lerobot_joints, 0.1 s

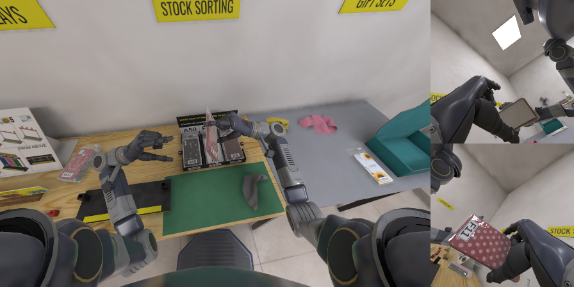R joints 27 29 -37 78 122 -80 -81, 452 8 262, -4 93 -35, -2 35 94, 60, tips 15 -5 124, 15 95 126, 6 45 63, -10 42 56, -22 42 51. L joints 29 10 1 93 120 -106 -67, 368 145 277, 10 -97 -22, -3 22 -97, 71, tips 15 13 123, 15 -104 124, 6 -44 74, -10 -41 66, -21 -39 59. Torso joints 603. Base. Head 0 53. Camera 107 0 656, 60 0 -80, 0 -100 0
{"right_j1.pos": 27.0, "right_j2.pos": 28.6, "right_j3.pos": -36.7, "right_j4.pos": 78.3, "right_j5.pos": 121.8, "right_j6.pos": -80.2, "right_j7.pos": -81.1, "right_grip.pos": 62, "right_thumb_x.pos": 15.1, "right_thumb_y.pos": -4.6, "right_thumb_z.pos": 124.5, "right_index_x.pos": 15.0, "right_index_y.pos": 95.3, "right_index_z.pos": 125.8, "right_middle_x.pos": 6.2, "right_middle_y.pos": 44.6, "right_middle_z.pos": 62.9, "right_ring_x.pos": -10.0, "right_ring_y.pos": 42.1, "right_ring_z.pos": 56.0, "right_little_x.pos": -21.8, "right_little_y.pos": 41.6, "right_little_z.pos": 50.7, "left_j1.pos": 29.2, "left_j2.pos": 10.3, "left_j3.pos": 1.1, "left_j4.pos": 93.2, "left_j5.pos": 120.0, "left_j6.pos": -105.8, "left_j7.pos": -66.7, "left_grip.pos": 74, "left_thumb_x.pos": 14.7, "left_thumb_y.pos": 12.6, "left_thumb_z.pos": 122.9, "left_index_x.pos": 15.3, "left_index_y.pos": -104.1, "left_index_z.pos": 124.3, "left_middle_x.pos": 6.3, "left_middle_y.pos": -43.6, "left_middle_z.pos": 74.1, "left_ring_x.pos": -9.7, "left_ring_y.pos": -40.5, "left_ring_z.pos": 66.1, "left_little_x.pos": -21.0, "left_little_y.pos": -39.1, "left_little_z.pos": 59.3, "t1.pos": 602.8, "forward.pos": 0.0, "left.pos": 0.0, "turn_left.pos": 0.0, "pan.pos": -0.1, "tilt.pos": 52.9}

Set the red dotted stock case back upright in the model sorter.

{"right_j1.pos": 27.7, "right_j2.pos": 33.5, "right_j3.pos": -39.1, "right_j4.pos": 78.6, "right_j5.pos": 116.0, "right_j6.pos": -79.6, "right_j7.pos": -76.2, "right_grip.pos": 46, "right_thumb_x.pos": 15.1, "right_thumb_y.pos": 4.7, "right_thumb_z.pos": 126.3, "right_index_x.pos": 15.3, "right_index_y.pos": 87.6, "right_index_z.pos": 127.3, "right_middle_x.pos": 6.2, "right_middle_y.pos": 44.6, "right_middle_z.pos": 62.8, "right_ring_x.pos": -10.1, "right_ring_y.pos": 42.3, "right_ring_z.pos": 55.9, "right_little_x.pos": -21.0, "right_little_y.pos": 40.8, "right_little_z.pos": 51.5, "left_j1.pos": 33.5, "left_j2.pos": 11.8, "left_j3.pos": 3.2, "left_j4.pos": 98.3, "left_j5.pos": 114.6, "left_j6.pos": -109.2, "left_j7.pos": -61.7, "left_grip.pos": 74, "left_thumb_x.pos": 14.7, "left_thumb_y.pos": 12.6, "left_thumb_z.pos": 123.1, "left_index_x.pos": 15.2, "left_index_y.pos": -106.0, "left_index_z.pos": 124.0, "left_middle_x.pos": 6.3, "left_middle_y.pos": -43.6, "left_middle_z.pos": 74.2, "left_ring_x.pos": -9.8, "left_ring_y.pos": -40.6, "left_ring_z.pos": 66.2, "left_little_x.pos": -21.7, "left_little_y.pos": -38.8, "left_little_z.pos": 59.4, "t1.pos": 602.3, "forward.pos": 0.0, "left.pos": 0.1, "turn_left.pos": 0.0, "pan.pos": 0.1, "tilt.pos": 52.9}
